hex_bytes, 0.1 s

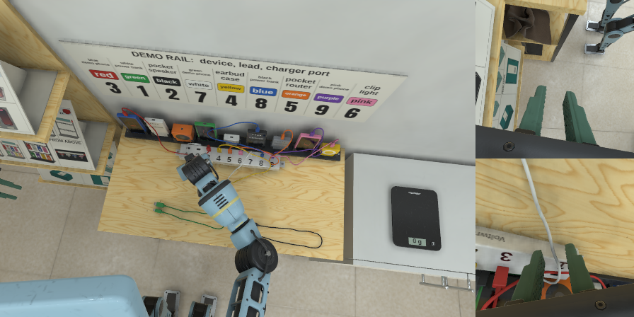R -166 1071 316, -21 91 36, -87 0 -49, 27. L -710 955 190, 40 91 -11, -24 -1 -97, 22. Base. Camera 1123, 0 95 30, 100 0 0

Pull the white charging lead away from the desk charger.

800800800800800800FFF800800800800800800CBB800800800
